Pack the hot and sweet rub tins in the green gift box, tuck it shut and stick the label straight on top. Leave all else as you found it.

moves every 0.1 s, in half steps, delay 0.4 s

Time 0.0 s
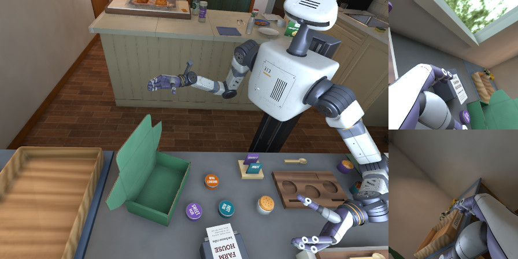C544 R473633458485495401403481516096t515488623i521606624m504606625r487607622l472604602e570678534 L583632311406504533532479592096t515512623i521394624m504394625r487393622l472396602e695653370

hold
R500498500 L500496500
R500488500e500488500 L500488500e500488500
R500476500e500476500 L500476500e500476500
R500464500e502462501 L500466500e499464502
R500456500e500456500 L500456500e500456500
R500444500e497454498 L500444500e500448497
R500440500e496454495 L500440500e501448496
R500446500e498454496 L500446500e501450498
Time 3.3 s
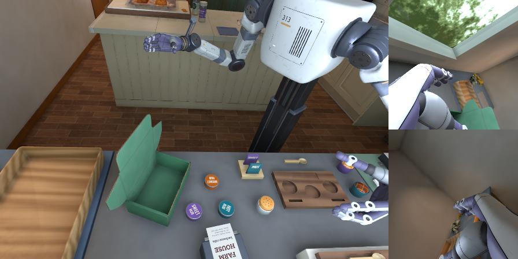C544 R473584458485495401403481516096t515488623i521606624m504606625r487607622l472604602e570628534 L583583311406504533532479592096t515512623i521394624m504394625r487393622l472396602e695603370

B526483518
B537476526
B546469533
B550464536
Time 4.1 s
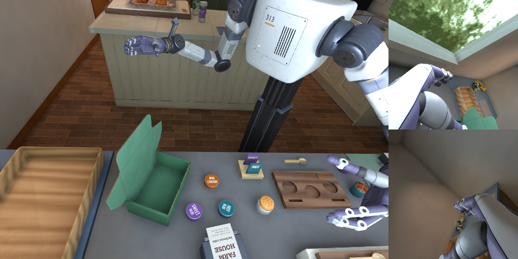C544 R450584443495495400402481506096t515488623i521606624m504606625r487607622l472604602e540628527 L574583307403504524522479595096t515512623i521394624m504394625r487393622l472396602e680603377

B522480518
B511489509
hold
hold
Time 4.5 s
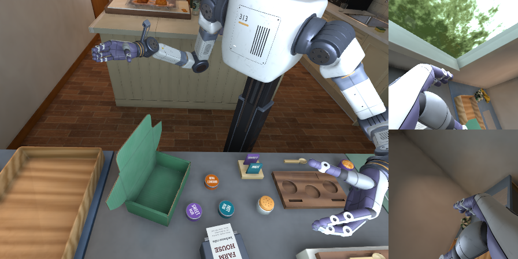C544 R429584428504495400402481497096t515488623i521606624m504606625r487607622l472604602e512628521 L565583304401505515513479597096t515512623i521394624m504394625r487393622l472396602e665603384

hold
hold
hold
hold
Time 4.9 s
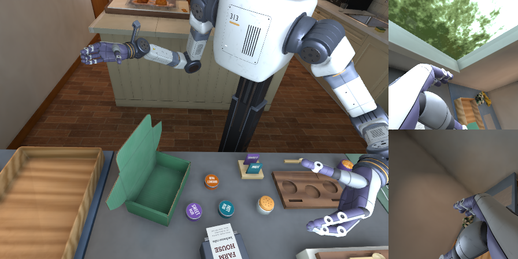C544 R426584426506495400402480496096t515488623i521606624m504606625r487607622l472604602e507628520 L565583304401504513512479597096t515512623i521394624m504394625r487393622l472396602e662603385

hold
hold
hold
hold
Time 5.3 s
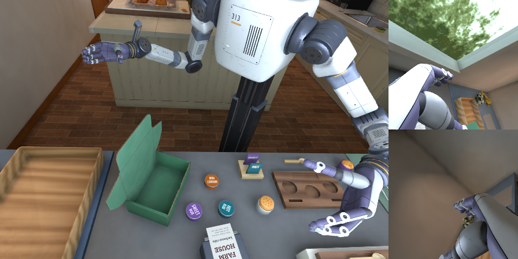C544 R426584426505495400402481496096t515488623i521606624m504606625r487607622l472604602e507628519 L564583304401504513512479597096t515512623i521394624m504394625r487393622l472396602e662603385

R501510502494496490500t500502501i500498501m500498500r500498500l500498501 L484516509498500489500t500498501i500502501m500502500r500503500l500502501
R508520503486490478500t500505501i500495501m500495500r500495500l500497502 L468534518496500477500t500489501i500512501m500512500r500512500l500509505
R514530504481488469500t500504501m500495500r500495500 L453552528494500466500m500512500r500512500l500508504
R515530505481486466500t500507500i500494500m500495500r500495500 L446560532491500460500t500494500i500504500m500505500r500505500l501507503
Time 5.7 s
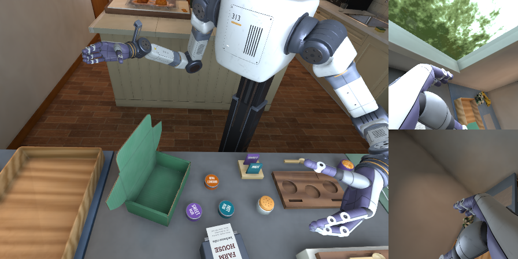C544 R427584426505495400402481496096t515488623i521606624m504606625r487607622l472604602e507628519 L565583304401504513512479597096t515512623i521394624m504394625r487393622l472396602e662603385

R514530504482486468500t500506500i500495500m500495500r500495500l500497502 L443562535490500458500t500498500i500499500r500504500
R513528502484484466500t500505500i500495500m500495500r500495500l500496502 L443564535491500457500t500492501i500504500m500503500
R514528501484484466500t500506500i500495500m500495500r500495500 L443566532491498457500t500497500i500504500r500502500
R514526501482484465500t500506500i500495500m500495500r500495500l500498501 L443566532491498457500t500491500i500503500m500502500
